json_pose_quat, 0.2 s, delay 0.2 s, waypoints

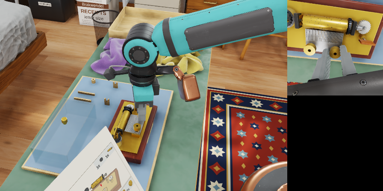R 647 113 80, 0 -1 -100, 48 -88 1, 20. Camera 429 680 662, 27 -71 -65, -93 -37 2
{"arm": {"position": [0.647, 0.113, 0.080], "rotation": [0.003, 0.969, 0.245, -0.002], "gripper": 0.020}}

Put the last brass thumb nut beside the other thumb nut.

{"arm": {"position": [0.647, 0.113, 0.079], "rotation": [0.001, 0.972, 0.236, -0.003], "gripper": 0.010}}
